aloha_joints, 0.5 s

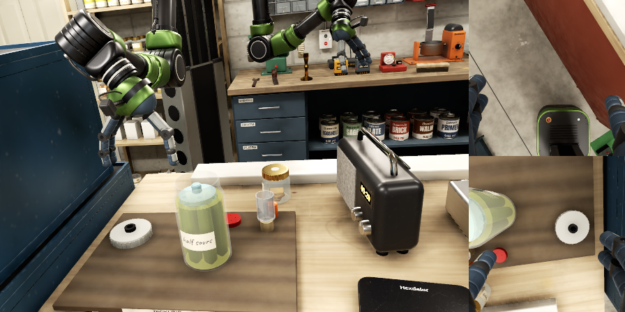R joints 62 19 97 41 -107 103, 374 -634 1106, 2 -8 -100, -88 -47 2, 115, tips 0 -66 146, 12 65 147, -12 65 147. L joints 7 -7 130 46 -105 89, 460 180 1133, 39 -3 -92, -9 -100 0, 126, tips 0 75 145, 12 -74 147, -12 -74 147. Torso joints 816. Base. Camera 948 -1011 1367, -61 69 -39, 77 63 -10
[0.129, -0.118, 2.271, 0.800, -1.831, 1.552, 1.00, 0.000, 0.075, 0.145, 0.012, -0.074, 0.147, -0.012, -0.074, 0.147, 1.085, 0.333, 1.688, 0.714, -1.859, 1.801, 0.91, 0.000, -0.066, 0.146, 0.012, 0.065, 0.147, -0.012, 0.065, 0.147, 0.816, 0.000, 0.000, 0.000]

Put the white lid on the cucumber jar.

[0.128, -0.117, 2.270, 0.799, -1.831, 1.553, 1.00, 0.000, 0.075, 0.145, 0.012, -0.074, 0.147, -0.012, -0.074, 0.147, 1.151, 0.099, 1.773, 0.565, -1.448, 1.878, 0.92, 0.000, -0.067, 0.146, 0.012, 0.066, 0.146, -0.012, 0.066, 0.146, 0.816, 0.000, 0.000, 0.000]
